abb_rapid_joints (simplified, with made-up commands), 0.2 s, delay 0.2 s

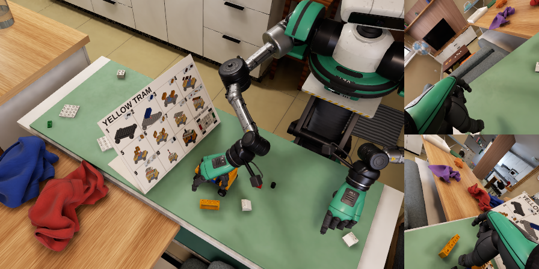R joints 80 26 -65 75 24 -99 84, 669 -207 120, 8 -10 -99, 66 -74 13, 51, tips 15 2 125, 15 92 126, 6 44 75, -10 41 66, -22 39 60. L joints 98 47 -88 105 57 -72 63, 581 136 142, 1 -1 -100, -100 0 -1, 48, tips 15 -4 124, 15 -89 125, 6 -44 74, -10 -41 66, -22 -39 59. Torso joints 217. Base. Camera 1104 48 1017, -52 -34 -78, -54 84 0
T_ROB_R: MoveAbsJ [79.6,25.7,-65.3,75.0,23.6,-98.9,83.8], v10, fine, tool0;
T_ROB_R: g_MoveTo 50.7;
T_ROB_R: Set_thumb [15.3,1.9,125.0];
T_ROB_R: Set_index [15.2,91.6,125.7];
T_ROB_R: Set_middle [6.2,43.6,74.6];
T_ROB_R: Set_ring [-10.1,40.5,66.3];
T_ROB_R: Set_little [-21.8,39.3,59.7];
T_ROB_L: MoveAbsJ [97.8,46.9,-87.9,104.9,56.8,-72.2,63.3], v10, fine, tool0;
T_ROB_L: g_MoveTo 47.7;
T_ROB_L: Set_thumb [14.7,-3.8,124.4];
T_ROB_L: Set_index [15.2,-89.2,125.1];
T_ROB_L: Set_middle [6.1,-43.7,74.3];
T_ROB_L: Set_ring [-9.9,-40.6,65.7];
T_ROB_L: Set_little [-21.6,-39.4,59.4];
Set_torso [216.9];
Set_base [0.0,0.0,0.0];

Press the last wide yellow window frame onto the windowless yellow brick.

T_ROB_R: MoveAbsJ [80.2,16.0,-62.6,57.5,24.6,-100.2,90.0], v400, fine, tool0;
T_ROB_R: g_MoveTo 50.8;
T_ROB_R: Set_thumb [15.4,1.8,125.0];
T_ROB_R: Set_index [15.3,91.8,125.7];
T_ROB_R: Set_middle [5.4,43.6,74.2];
T_ROB_R: Set_ring [-10.1,40.7,66.3];
T_ROB_R: Set_little [-21.3,39.7,59.4];
T_ROB_L: Set_thumb [14.7,-3.9,124.4];
T_ROB_L: Set_index [15.2,-89.3,125.1];
T_ROB_L: Set_middle [6.1,-43.8,73.7];
T_ROB_L: Set_ring [-9.9,-40.0,66.3];
T_ROB_L: Set_little [-21.5,-38.8,59.6];
